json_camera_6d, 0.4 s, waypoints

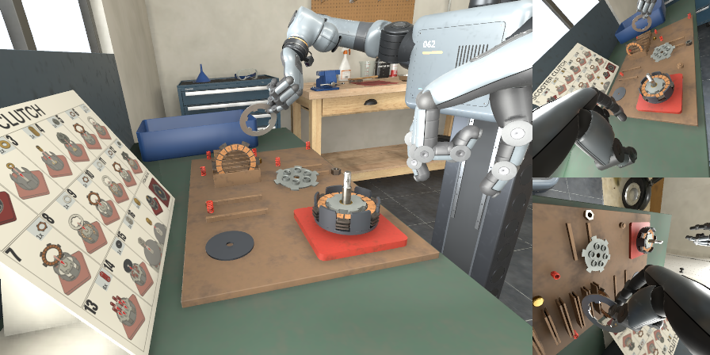R 7 -179 751, -72 65 25, 39 67 -63, 0, tips 26 43 122, 24 55 123, 6 35 76, -12 33 68. L 188 -2 303, 5 92 38, 82 18 -55, 28, tips 17 -16 123, 26 -77 125, 6 -44 75, -13 -40 67. Base. Camera 310, -6 -92 -38
{"right": {"position": [0.007, -0.179, 0.751], "rotation": [0.574, 0.360, 0.735, 0.387, 0.673, -0.631], "gripper": 0.000, "thumb": [0.026, 0.043, 0.122], "index": [0.024, 0.055, 0.123], "middle": [0.006, 0.035, 0.076], "ring": [-0.012, 0.033, 0.068]}, "left": {"position": [0.188, -0.002, 0.303], "rotation": [0.571, -0.341, 0.747, 0.819, 0.176, -0.546], "gripper": 0.028, "thumb": [0.017, -0.016, 0.123], "index": [0.026, -0.077, 0.125], "middle": [0.006, -0.044, 0.075], "ring": [-0.013, -0.040, 0.067]}, "base": [0.000, 0.000, 0.000]}

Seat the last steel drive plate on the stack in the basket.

{"right": {"position": [0.078, -0.132, 0.635], "rotation": [0.230, 0.141, 0.963, 0.436, 0.870, -0.231], "gripper": 0.000, "thumb": [0.028, 0.061, 0.114], "index": [0.023, 0.040, 0.117], "middle": [0.006, 0.035, 0.076], "ring": [-0.013, 0.033, 0.068]}, "left": {"position": [0.188, -0.001, 0.303], "rotation": [0.571, -0.342, 0.747, 0.819, 0.177, -0.545], "gripper": 0.027, "thumb": [0.017, -0.015, 0.123], "index": [0.026, -0.076, 0.125], "middle": [0.006, -0.044, 0.076], "ring": [-0.013, -0.039, 0.067]}, "base": [0.000, 0.000, 0.000]}
